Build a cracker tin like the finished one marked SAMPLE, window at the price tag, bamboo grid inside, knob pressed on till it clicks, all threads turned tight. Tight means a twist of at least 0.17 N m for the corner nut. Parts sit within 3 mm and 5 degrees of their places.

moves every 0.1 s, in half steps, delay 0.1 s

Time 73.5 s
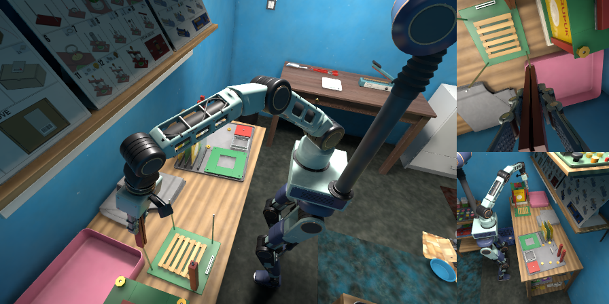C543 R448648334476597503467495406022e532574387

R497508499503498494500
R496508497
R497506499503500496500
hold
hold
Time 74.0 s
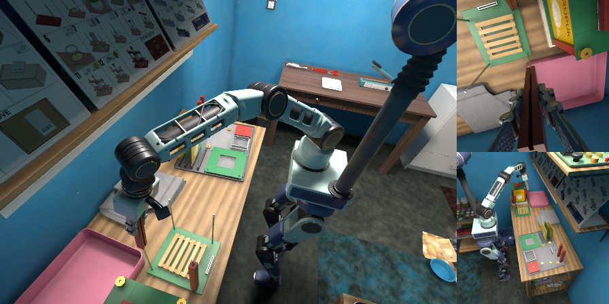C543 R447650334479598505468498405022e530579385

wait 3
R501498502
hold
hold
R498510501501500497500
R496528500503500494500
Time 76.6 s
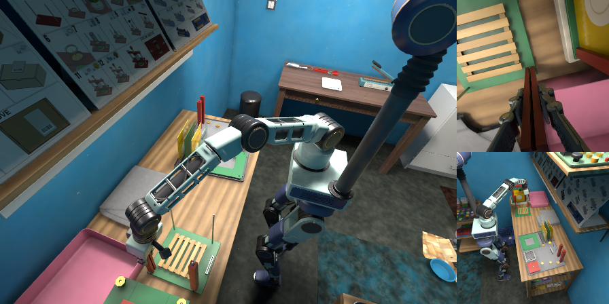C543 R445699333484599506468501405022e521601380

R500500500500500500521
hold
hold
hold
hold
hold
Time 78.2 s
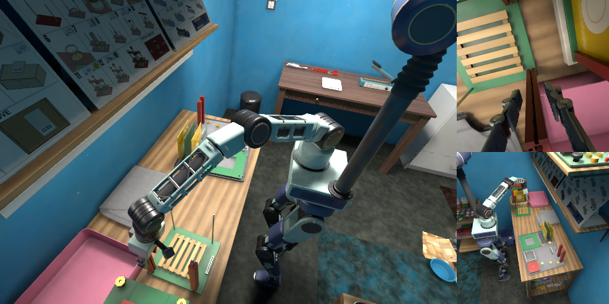C543 R450694331484598506468501405043e524594380

R552442533502508499500
R547456579499516498500
R541466610498520496500
R541468619498522496500
R541470621498522496500
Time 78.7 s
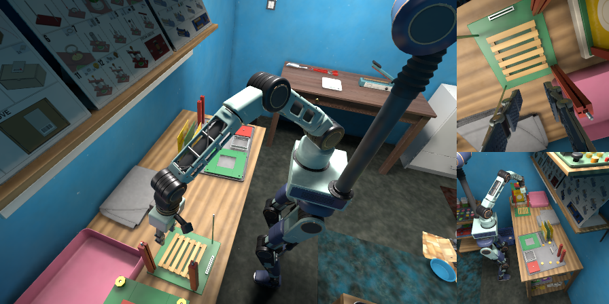C543 R463681352485599507455500411043e534569393

R541470621501522497500
R540470624501524497500
R541470621501522497500
R540470624500522496500e547454561
R539470622501522497500e547460557
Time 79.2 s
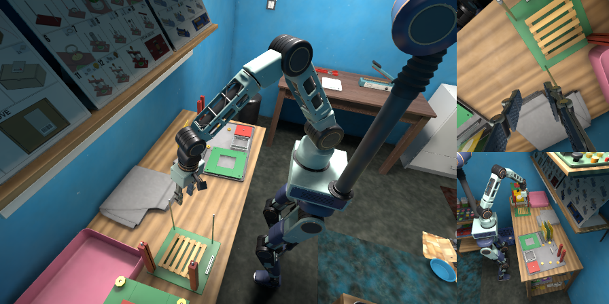C543 R475673385488599509437499422043e547553410

R537472623501522497500
R537474623501522497500
R531480624501524497500
R525486625501524497500
R519494628501524497500
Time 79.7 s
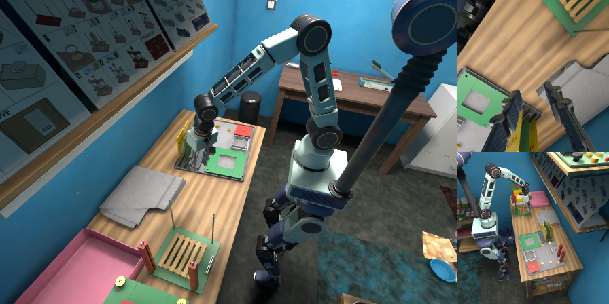C543 R484667419491599510422500438043e559545422

R513498629502524499500
R510504631502524499500
R507506630502524499500
R505508631502524499500
R505510631502524499500
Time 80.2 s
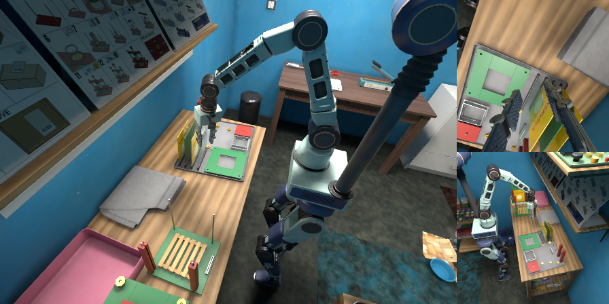C543 R488668455495599512409500458043e559546431

R505508631502524499500
R505508631503524501500
R505508631503524501500
R506510629503524501500
R507510630503524501500
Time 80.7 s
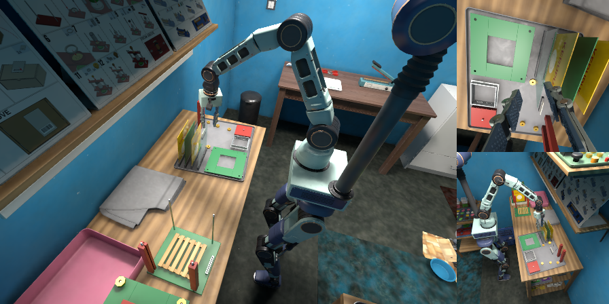C543 R489670491498599513402501480043e552552444

R504510630503524501500
R494516624503524501500e470546562
R478524614503524501500e463558561
R457536601504526500500e449576557
R439546585504526500500e441592550
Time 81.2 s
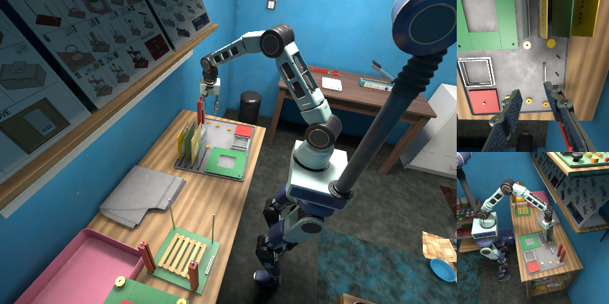C543 R486676523502599515400502503043e542567461

R427554571504524503500
R425552559504522503500
R440540541504516503500
R460526522504510503500
R481510510
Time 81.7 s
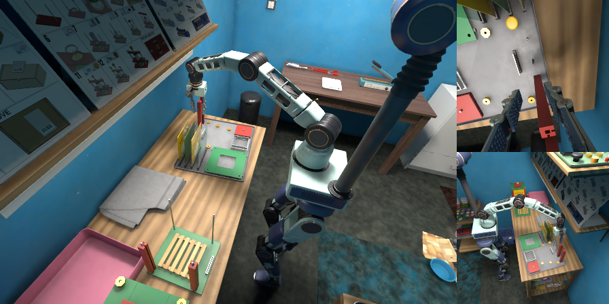C543 R469687538505599516402501521043e529593471

hold
hold
R499500498
hold
hold
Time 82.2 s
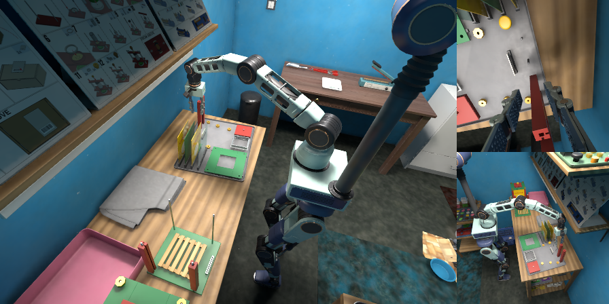C543 R469687538504598517402500521043e529594471

R501508506
R504518516
R506532528
R508542536502502499500
R509546538
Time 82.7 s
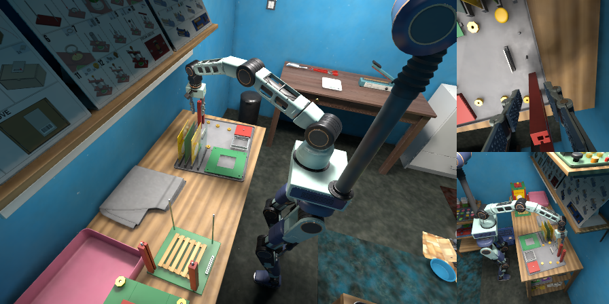C543 R470694543505598517402501521043e529601474

R508542536
R507530526
R503518514
R501508506
hold
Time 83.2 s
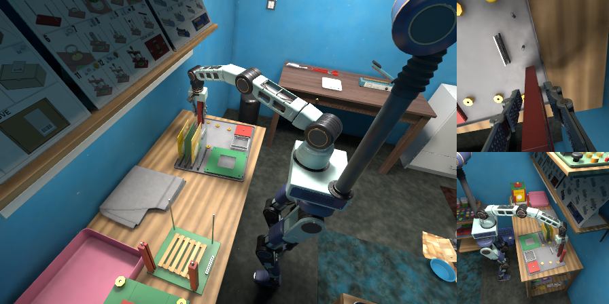C543 R471701549505598518402501522043e529610478

hold
R500498500500502500466
hold
R500500500500500500500
hold
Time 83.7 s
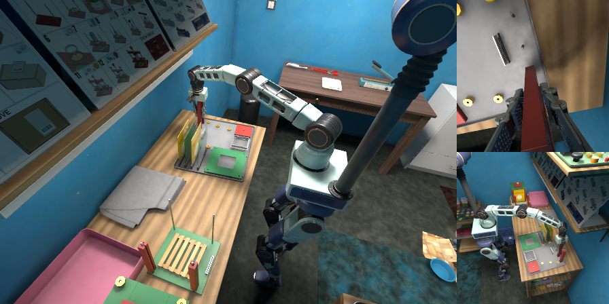C543 R471701549505598518403501522022e529610478

hold
hold
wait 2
R500494500
R500482500
R500464500
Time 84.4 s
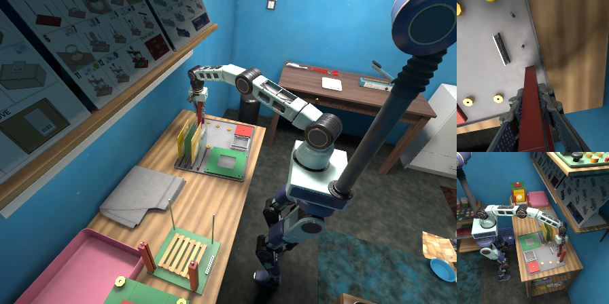C543 R471700549505598518402501522022e529609478

R500452500
R500452500
R498456501
R500468500
R501480497500498500500
